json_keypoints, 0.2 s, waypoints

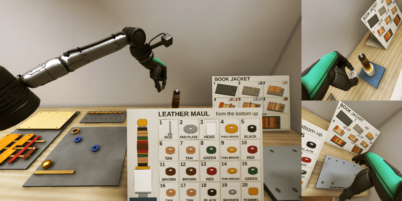R 379 -425 251, 0 0 -100, 97 -26 0, 96, tips 15 -12 123, 21 106 124, 4 106 125, -13 107 122, -28 104 102. L 618 -5 270, -9 -15 -98, -88 47 1, 12, tips 16 -29 125, 15 -65 126, 7 -45 64, -10 -43 57, -22 -42 52. Base. Camera 158 6 465, 87 6 -49, 7 -100 -1
{"right": {"points": [379.4, -425.6, 371.0, 322.9, -410.4, 251.3, 434.9, -440.6, 250.7], "thumb": [15.0, -12.0, 123.1], "index": [21.1, 105.6, 124.2], "middle": [4.0, 106.3, 125.3], "ring": [-12.5, 106.7, 121.6], "little": [-28.1, 104.4, 102.2]}, "left": {"points": [629.1, 12.2, 388.4, 604.2, 2.0, 270.4, 632.0, -13.0, 270.1], "thumb": [15.6, -28.6, 124.5], "index": [14.9, -65.0, 125.6], "middle": [6.5, -45.2, 63.7], "ring": [-9.8, -42.7, 56.7], "little": [-22.0, -41.7, 51.6]}, "base": [0.0, 0.0, 0.000]}

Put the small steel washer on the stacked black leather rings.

{"right": {"points": [379.4, -425.5, 371.1, 322.9, -410.2, 251.4, 434.9, -440.4, 250.9]}, "left": {"points": [640.5, -9.8, 394.2, 623.8, -25.2, 276.0, 642.6, -32.0, 275.9], "thumb": [16.0, -36.6, 122.5], "index": [16.0, -56.5, 123.6], "middle": [6.5, -45.0, 64.0], "ring": [-9.9, -42.7, 56.9], "little": [-21.7, -41.3, 52.2]}}
